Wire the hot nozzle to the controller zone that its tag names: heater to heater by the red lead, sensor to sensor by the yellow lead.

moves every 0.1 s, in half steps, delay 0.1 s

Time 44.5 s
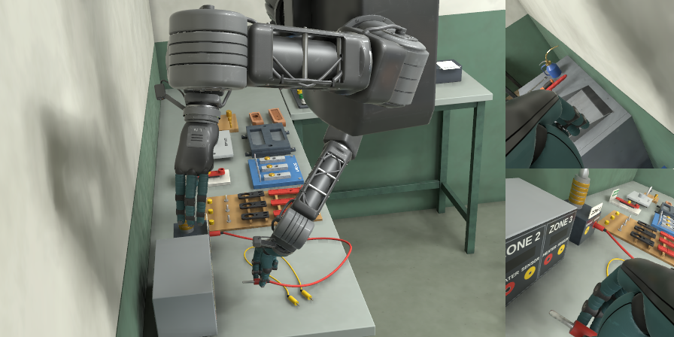C525 R489743613477597493478502598009t515535624i523559625m505559625r490536564e554651656 L465640530491599511508490599096t515512623i521394624m504394625r487393622e485557468

R482516499500520498500
R489508501500510500500
R496502501500504500500
hold
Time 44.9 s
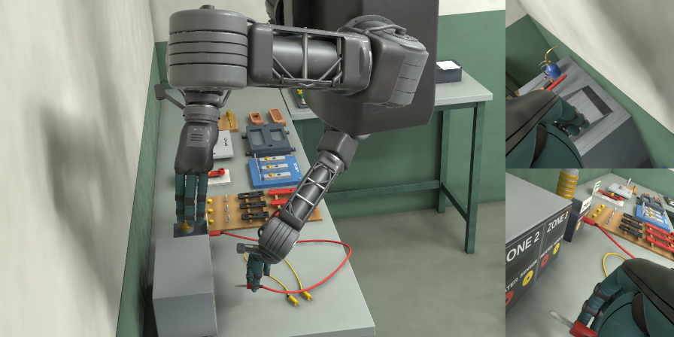C525 R486746614477597497490501600009t515535624i523559625m505559625r490536564e551654649 L465640530491599511508490599096t515512623i521394624m504394625r487393622e485557468

hold
R487504501501498494500
R471508499502498486500
R455510497501498482500
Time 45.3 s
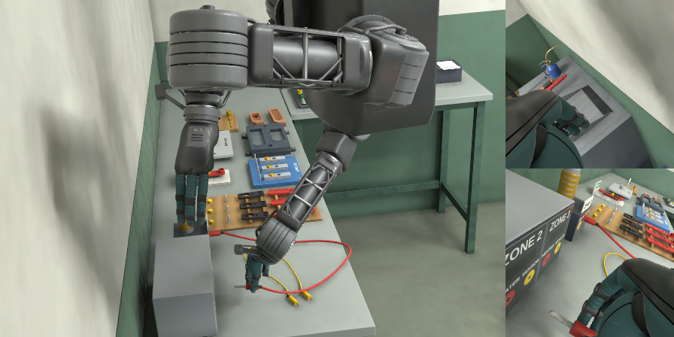C525 R484747613480598497490500599009t515535624i523559625m505559625r490536564e550655648 L465640530491599511508490599096t515512623i521394624m504394625r487393622e485557468

R452510496501498480500e444520492
R457508497503498482500e439518503
R463502499501498490500e454512503
R478500496e476506498
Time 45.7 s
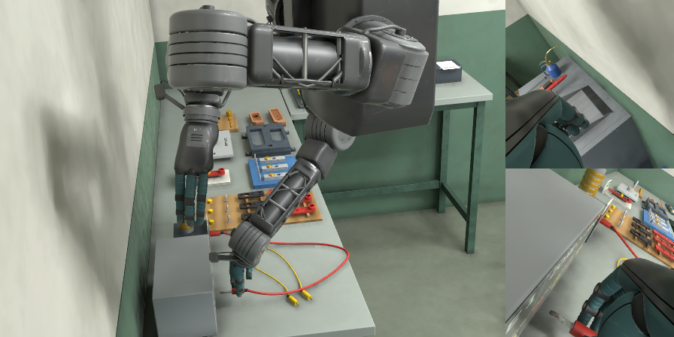C525 R475749613493600499488501599009t515535624i523559625m505559625r490536564e539659646 L465640530491599511508490599096t515512623i521394624m504394625r487393622e485557468

R484500498500500498500
R486500498
R488500499
R492500500
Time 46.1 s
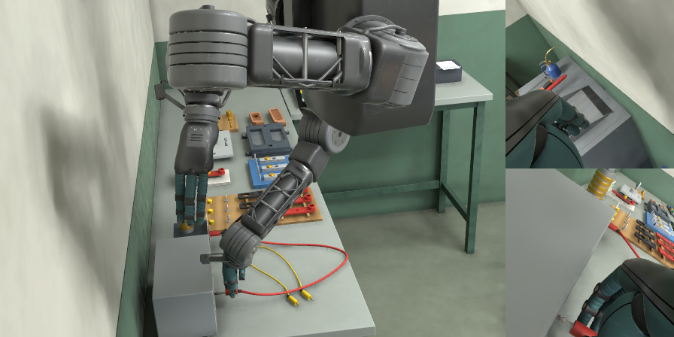C525 R472749612494600499488501599009t515535624i523559625m505559625r490536564e535660646 L465640530491599511508490599096t515512623i521394624m504394625r487393622e485557468

hold
R496500499
hold
hold
